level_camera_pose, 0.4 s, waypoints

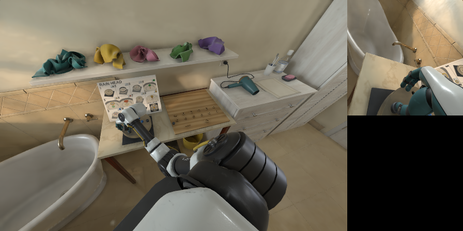R -311 610 433, -10 99 3, -97 -11 21, 33, tips 15 24 124, 24 71 125, 6 71 125, -10 40 64, -22 39 59. Base. Head -47 48. Camera 1559, 0 74 67, 100 0 0
R422652358490599503403489521033t500500500i500500500m500500500r500500500l500500500 B500500500 E500500

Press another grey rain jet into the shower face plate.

R425649359490600502403490522034t500499501i500501500r500500502
